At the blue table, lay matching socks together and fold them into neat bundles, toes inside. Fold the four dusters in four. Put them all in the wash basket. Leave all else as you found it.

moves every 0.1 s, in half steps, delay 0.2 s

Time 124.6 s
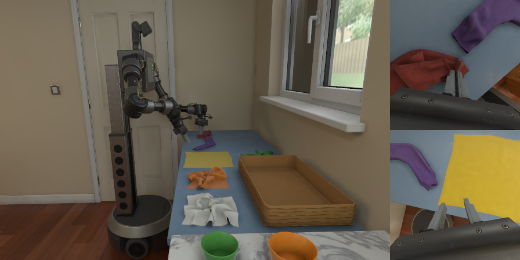C513 R491603611540590517540500408041e429535545 L514619723496595469430475433004e450563734

hold
hold
hold
hold
hold
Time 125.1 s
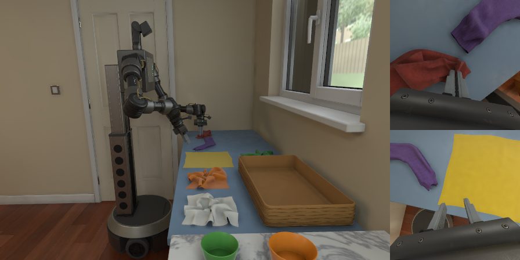C513 R491603611540590517540500408041e429535545 L513620722499596474429481432004e449563733

hold
L500502500
Le508496497
L500502500
hold
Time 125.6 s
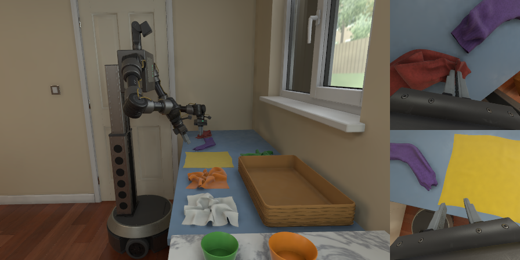C513 R491603611540590517540500408041e429535545 L513620722499596473429481432004e449563733

hold
L500500500500502500518
L498500498500500500500
L494500495
L491500493
L491500495
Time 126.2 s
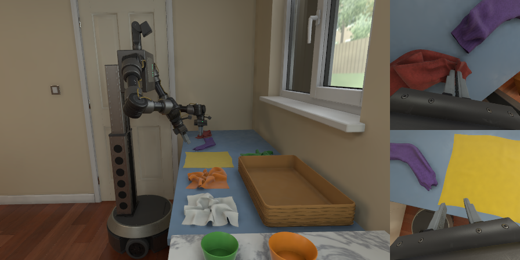C513 R491603611540590517540500408041e429535545 L513620722499596474429481432016e450563732

L494500495
hold
hold
hold
L498500500500500500516
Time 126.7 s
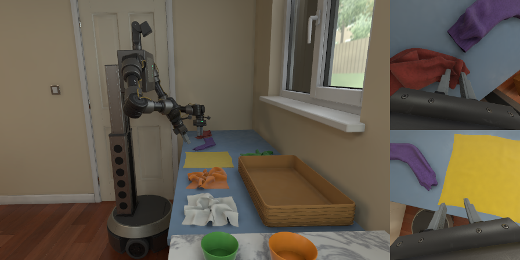C513 R491603611540590517540500408041e429535545 L512621721499596474429481432022e448564733

hold
L498500500
hold
hold
hold
hold
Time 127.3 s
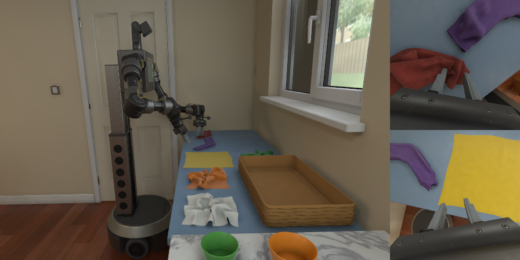C513 R491603611540590517540500408041e429535545 L511621721499596474429481432038e448564733

hold
L500492500504500496500
L500484500509502493500
L500474500513502489500
L500468502516500488500e483514556
L500464500516500488500e487510563
L498466500516502488500e495504562
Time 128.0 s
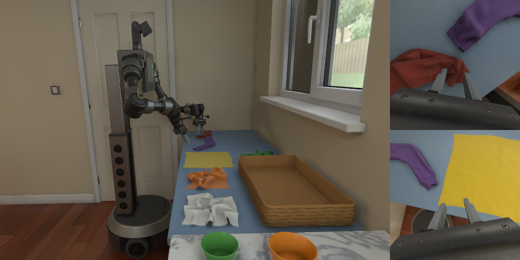C513 R491603611540590517540500408041e429535545 L512617721505598481428490431038e446566742

L498472500513502489500e500500550
L500480500509502493500
hold
L500496500500500498500
hold
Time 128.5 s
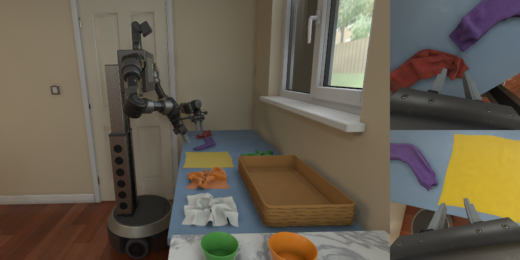C513 R491603611540590517540500408041e429535545 L511609721513599493427505432038e446566753

hold
hold
hold
L502500498500502502500e495502493
L504498496e491504489
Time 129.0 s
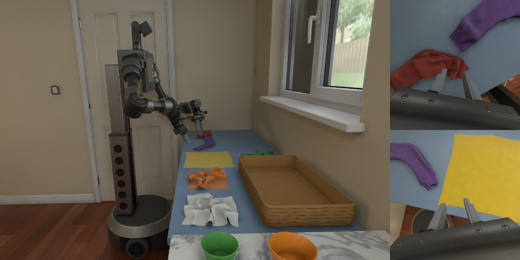C513 R491603611540590517540500408041e429535545 L511609721514599493427505432038e446566753

L506496497500504500500e487506486
L508494499500506500500e486506484
L510496499500506500500e482508480
L510496499500506500500e478510477
L510498499498508500500e475510475
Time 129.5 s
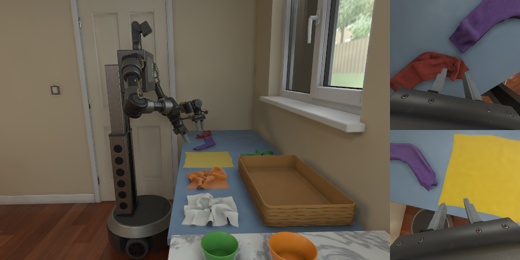C513 R491603611540590517540500408041e429535545 L513608720512599492424504435038e442568749

L508500503498508498500e473510473
L507502505498508498500e469508472
L503504506498506496500e469508472
L501506506498506496500e469508474
L495510509498506496500
